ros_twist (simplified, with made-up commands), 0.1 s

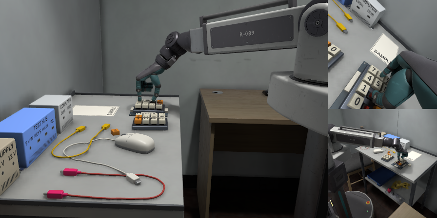R 363 -503 55, -1 0 -100, 94 -35 -1, 18, tips 15 22 122, 15 73 123, 6 37 86, -9 31 78, -18 32 70. Base. Camera 622 562 350, -28 -91 -29, -96 29 2

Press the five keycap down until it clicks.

twist: {linear: {x: -0.073, y: 0.019, z: 0.015}, angular: {x: 0.10, y: 0.25, z: 0.00}}
gripper: {position: 0.018}
thumb: {thumb_x: 0.000, thumb_y: 0.000, thumb_z: 0.000}
index: {index_x: 0.000, index_y: 0.000, index_z: 0.000}
middle: {middle_x: 0.000, middle_y: 0.000, middle_z: 0.000}
ring: {ring_x: 0.000, ring_y: 0.000, ring_z: 0.000}
little: {little_x: 0.000, little_y: 0.000, little_z: 0.000}
cmd_vel: {linear: {x: 0.000, y: 0.000}, angular: {z: 0.00}}
